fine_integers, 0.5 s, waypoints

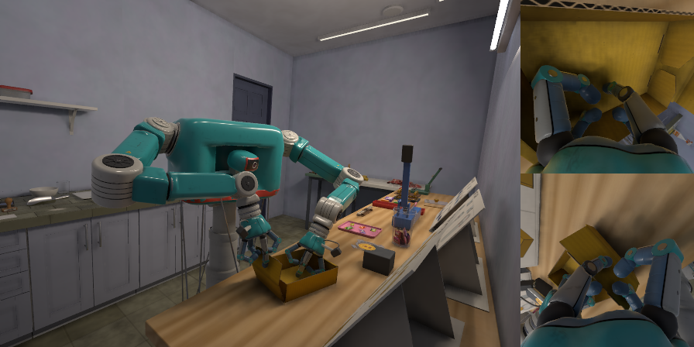R 411 -81 83, 33 18 -93, -94 9 -32, 6, tips 0 0 123, 20 0 91, 0 19 91, -20 0 91. L 403 55 13, 0 -51 -86, 69 -62 37, 7, tips 0 0 123, 19 0 91, 0 -20 91, -19 0 91. Base. Camera 909 -446 399, -82 56 -13, 55 83 5
41131,-8124,8324,-18939,20146,-1380,553,0,16,12294,1961,0,9076,0,1909,9074,-1961,0,9076,40289,5524,1348,24428,9772,-2734,671,0,31,12260,1938,0,9095,0,-1980,9081,-1899,0,9130,0,0,0

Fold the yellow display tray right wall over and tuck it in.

41189,-4049,7985,-21545,21953,-3178,612,0,21,12388,1970,0,9069,0,1907,9104,-1970,0,9068,40334,5910,514,24554,9900,-2747,653,0,2,12363,1949,0,9088,0,-1923,9114,-1909,0,9123,0,1,-4
